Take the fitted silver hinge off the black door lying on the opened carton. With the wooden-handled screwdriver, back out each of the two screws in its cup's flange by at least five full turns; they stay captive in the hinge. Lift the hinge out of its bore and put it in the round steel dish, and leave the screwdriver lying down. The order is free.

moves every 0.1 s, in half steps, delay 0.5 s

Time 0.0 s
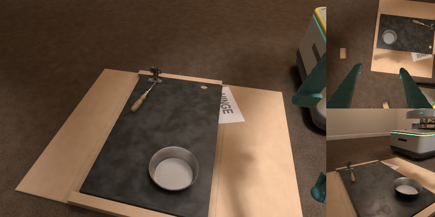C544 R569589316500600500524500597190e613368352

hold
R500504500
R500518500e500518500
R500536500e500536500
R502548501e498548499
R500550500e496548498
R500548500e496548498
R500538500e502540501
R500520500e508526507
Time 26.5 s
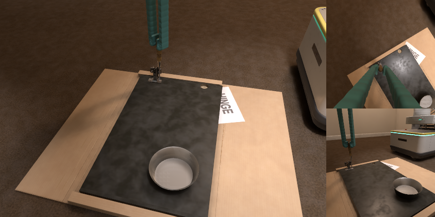C544 R495619465500600500556500417022e566407454

R504510500500436500500
R504510500500418500500
R504510502500414500500
R502510501498414499500
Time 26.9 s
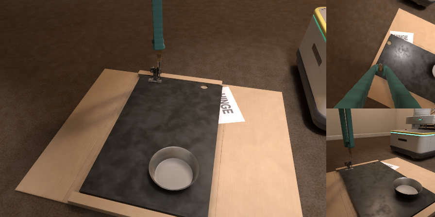C544 R494619465500600500506500400022e566407454

R502510501499414497500
R502510501500412500500
R504510502500410500500
R504510502500412500500
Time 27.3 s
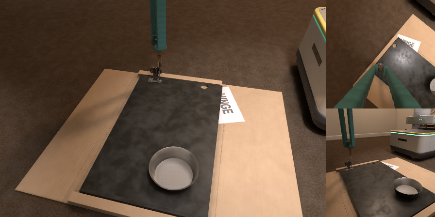C544 R495619465499600500540501408022e566407454

R502510501500412500500
R502510501500410500500
R502510501501412498500
R502510501500414500500
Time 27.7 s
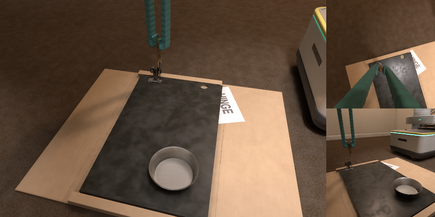C544 R495619465500600500585500448022e566407454

R502510501500414500500
R502510501500412500500
R502510501500412500500
R502510501500412500500
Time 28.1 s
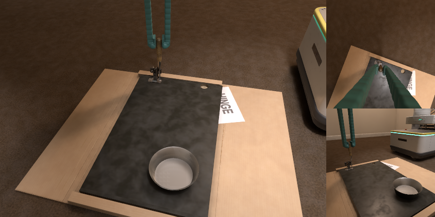C544 R495619465500600500600500507022e566407455

R500510500501410498500
R500510500503410499500
R501510498502410501500
R503510499500412500500
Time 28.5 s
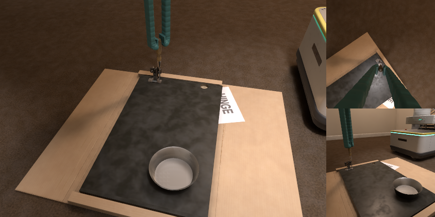C544 R495619466500600500578500563022e566407455

R503510499500412500500
R500510500501412498500
R500510500501410498500
R500510500501410498500
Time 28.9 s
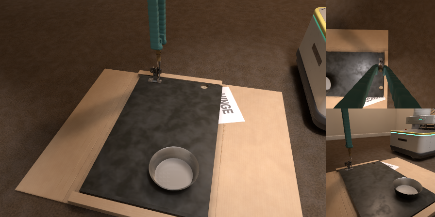C544 R495619466500600500526500597022e566407455

R503510499500412500500
R501510498500412500500
R501510498500410500500
R501510498500410500500
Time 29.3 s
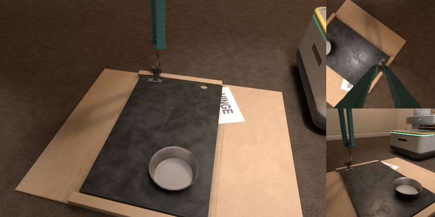C544 R494619466499600500465500594022e566407455

R503510499500412500500
R501510498500412500500
R502510496500410500500
R504512497500410500500
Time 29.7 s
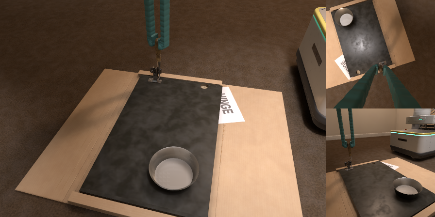C544 R494619466500600500417500556022e566407455

R503510499500412500500
R503510499500412500500
R503512499500412500500
R503512499500412500500
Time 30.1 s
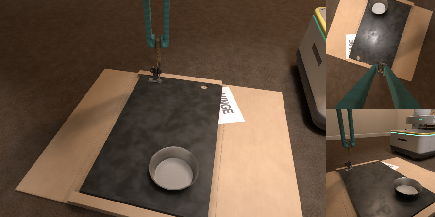C544 R494619465500600500400500496022e566407455

R503510499500416500500
R503512499500442500500
R503512499500474500500
hold
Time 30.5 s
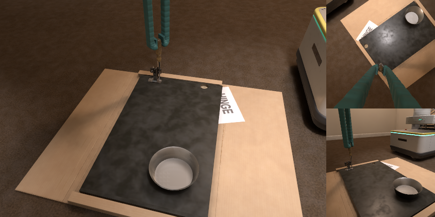C544 R494619465500600500421500439022e566407454

hold
R500504500
R500498500500502500500
R500496500500530500500
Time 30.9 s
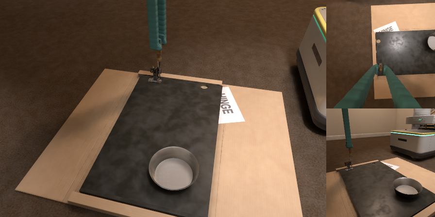C544 R494619465500600500463500407022e566407454

R499496502500562500500
R499498502500578500500
R499500502500582500500
R499500502500584500500
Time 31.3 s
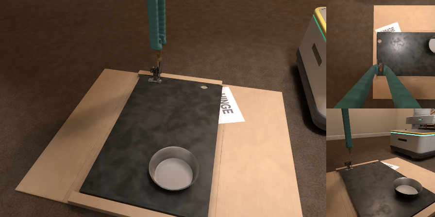C544 R494619465500600500465500406022e566407454

R499500502500586500500
R500500500500586500500
R500500500500584500500
R500500500500584500500
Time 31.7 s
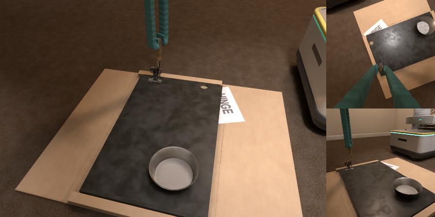C544 R494618465500600500428500430022e566407454

R499500502500586500500
R499500502500586500500
R502500501500584500500
R502498501500584500500
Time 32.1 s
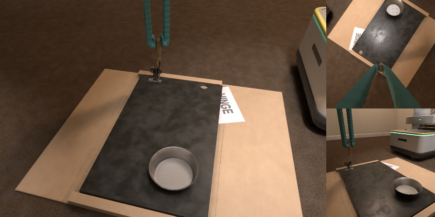C544 R494618465500600500401500486022e566407454

R500498500500586500500
R500500500500586500500
R502500501500584500500
R502500501500584500500
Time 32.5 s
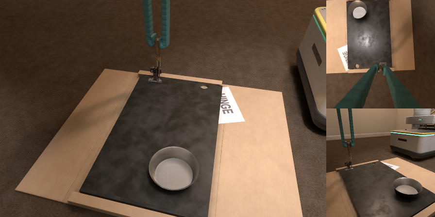C544 R494618466500600500411500546022e566407455

R502500501500586500500
R503500499500586500500
R501498498500584500500
R500498500498584499500
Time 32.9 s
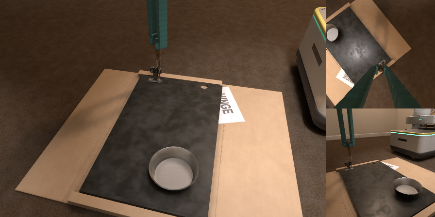C544 R494618466500600500455500589022e566407455

R502500501498586499500
R502500501500586500500
R501500498500584500500
R501500498500584500500
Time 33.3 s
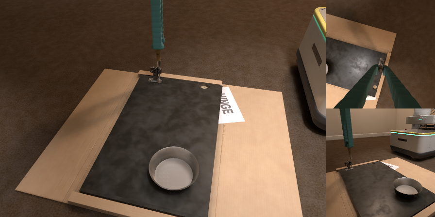C544 R495618466500600500516500599022e567407455

R501500498500584500500
R501498498500582500500
R501498498500582500500
R498500499500584500500
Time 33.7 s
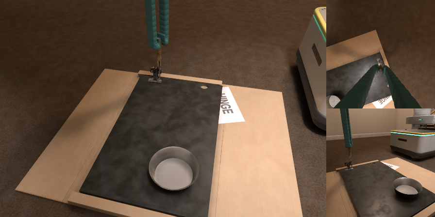C544 R495618466500600500570500571022e567407455

R498500499500584500500
R500500500500584500500
R501498498500586500500
R501500498500586500500
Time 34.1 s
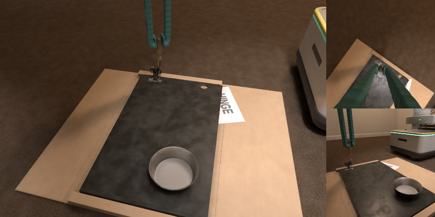C544 R495618465500600500598500518022e567406455

R498500499500584500500
R498500499500582500500
R498498499500582500500
R500498500500584500500
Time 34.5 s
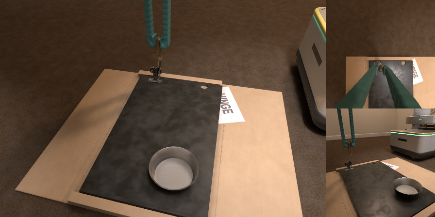C544 R495618465500600500591500458022e566407454

R500500500502580501500
R500506500502554501500
R503512499500518500500
R503510499500472500500
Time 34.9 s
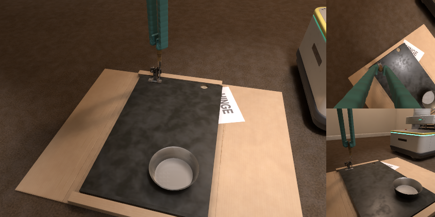C544 R495618465500600500549500413022e566407454

R504510500500436500500
R504510500500418500500
R504510500498414499500
R502510501499414497500
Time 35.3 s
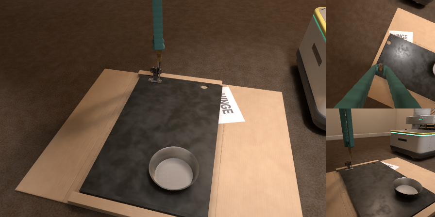C544 R494619465500600500505500400022e566407454

R502510501501414498500
R502510501500412500500
R503510499500412500500
R502510501500412500500
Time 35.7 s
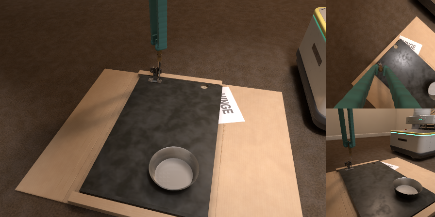C544 R495619465499600500547501412022e567406454

R502510501500410500500
R502510501500410500500
R502510501501412498500
R502510501501414498500
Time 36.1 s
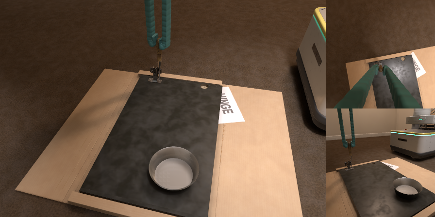C544 R495619465500600500589500454022e567406454

R502510501501414498500
R502510501500414500500
R502510501500412500500
R502510501501410498500
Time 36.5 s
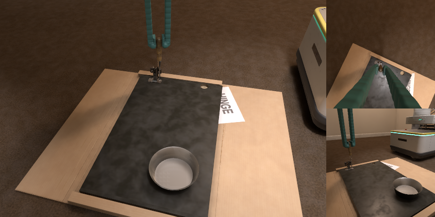C544 R495619465499600500599501515022e567406455

R500510500501410498500
R500510500501412498500
R500510500500412500500
R502510501500412500500
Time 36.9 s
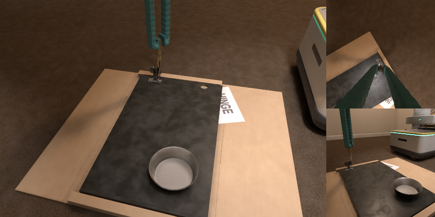C544 R495618466499600500573500569022e567406455

R502510501500412500500
R501510498500410500500
R501510498501410498500
R501510498503412499500
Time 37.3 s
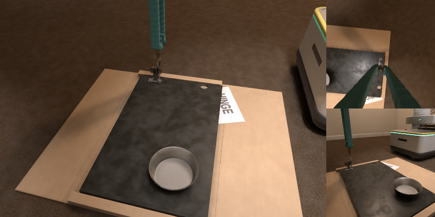C544 R495618466500600500519500598022e566407455

R501510498500412500500
R501510498500410500500
R503510499500410500500
R503510499500412500500
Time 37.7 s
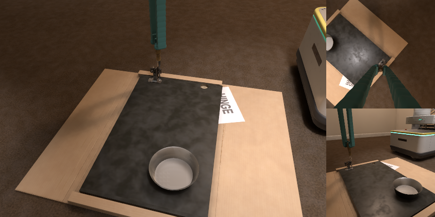C544 R494618466500600500457500590022e566407455

R501510498500412500500
R501510498500412500500
R501510498500412500500
R503510499500412500500
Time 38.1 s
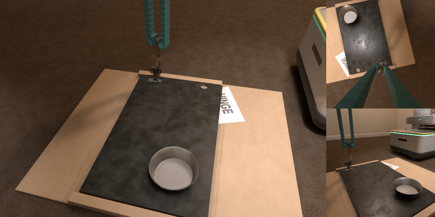C544 R494618465500600500412500548022e566407455

R503510499500410500500
R503510499500410500500
R503510499500412500500
R504510497500414500500
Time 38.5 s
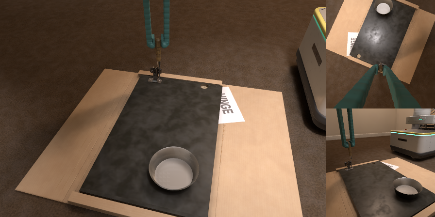C544 R494618465500600500401500489022e566407454

R503510499500416500500
R503510499500442500500
R503510499500474500500
R503510499500492500500
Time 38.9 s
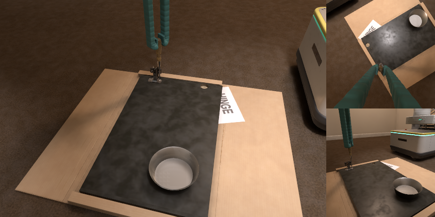C544 R494618465500600500426500432022e566407454

hold
R502510501
R500504500
R499498502500500500500
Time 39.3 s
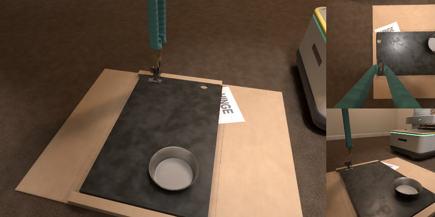C544 R494618465500600500465500406022e566407454

R499496502500524500500
R499496502500558500500
R500500500500576500500
R500500500500582500500
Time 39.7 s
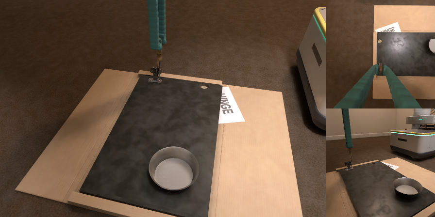C544 R494618465500600500466500406022e566407454

R499500502500584500500
R497498501500586500500
R499500502500586500500
R499500502500584500500
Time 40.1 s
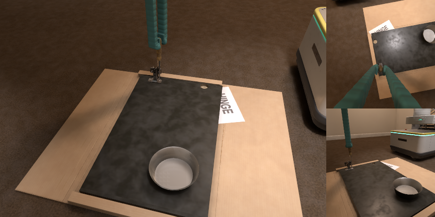C544 R494618465500600500442500419022e567406454

R500500500500584500500
R500500500500584500500
R502500501500586500500
R501500503500586500500
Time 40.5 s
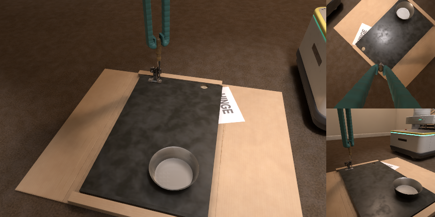C544 R494618465500600500405500468022e566407454

R502498501500584500500
R500498500500584500500
R500500500500586500500
R502500501500586500500
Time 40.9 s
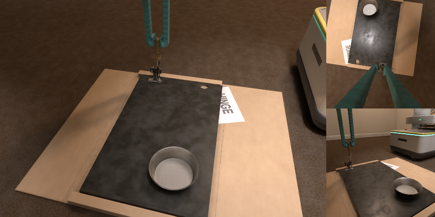C544 R494618465500600500404500528022e566407454

R502500501500584500500
R502498501500584500500
R502500501500586500500
R500500500500586500500
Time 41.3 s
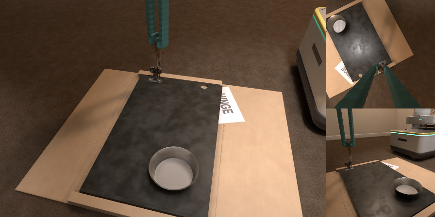C544 R494618466500600500439500579022e567406455

R501500498498584499500
R501500498498584499500
R502500501500586500500
R502500501500586500500
